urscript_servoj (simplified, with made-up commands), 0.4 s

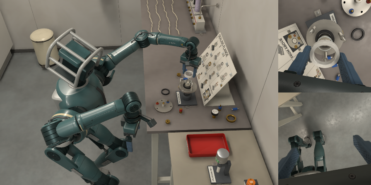R joints -16 139 42 91 -42 101 -148, 388 -279 358, 0 0 -100, 0 -100 0, 110. L joints 118 43 -112 62 -71 98 -94, 556 360 209, 0 0 -100, -94 34 0, 55. Torso joints 247. Base. Camera 615 -1007 1337, -19 70 -69, 97 23 -3
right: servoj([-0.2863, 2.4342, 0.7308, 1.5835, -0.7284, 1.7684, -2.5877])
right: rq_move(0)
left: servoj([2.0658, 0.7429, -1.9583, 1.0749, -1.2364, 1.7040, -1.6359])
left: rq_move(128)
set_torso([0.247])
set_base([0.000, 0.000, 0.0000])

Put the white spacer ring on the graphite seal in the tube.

left: servoj([2.0204, 0.7757, -1.9991, 1.1496, -1.2410, 1.6072, -1.6085])
left: rq_move(151)
set_base([0.000, 0.000, 0.0003])
